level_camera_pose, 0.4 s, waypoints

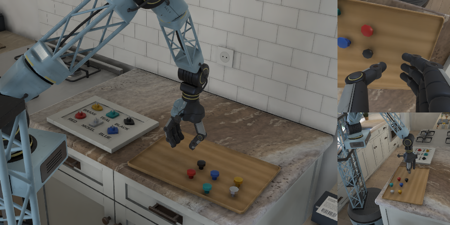R 80 915 1493, -6 100 3, -86 -7 50, 37, tips 0 -32 176, 30 29 178, 0 29 178, -30 30 178. Camera 1913, 1 47 88, 100 -2 0
R520729623494600503414493550037t500500500i500500500m500500500r500500500

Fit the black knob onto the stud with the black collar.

R535730609492600501403492524037m500501500
